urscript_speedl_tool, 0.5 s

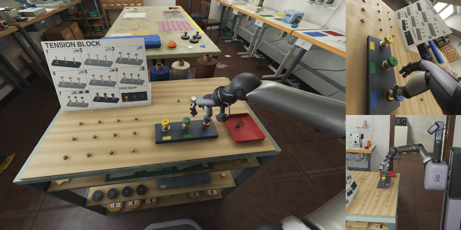R 104 378 345, 1 100 0, -73 0 68, 33, tips 15 19 104, 20 65 105, 5 64 105, -8 34 55. Base. Head -7 47. Camera 472, 0 73 68, 100 0 0

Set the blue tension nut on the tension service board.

speedl(in_tool([-0.023, -0.026, 0.003, 0.00, 0.00, 0.00]), a=5)
rq_move(137)
set_thumb([-0.001, 0.001, 0.000])
set_index([0.000, -0.002, 0.000])
set_middle([0.000, -0.004, 0.000])
set_ring([0.000, 0.000, 0.000])
set_base([0.000, 0.000, 0.000])
set_head([0.00, 0.00])
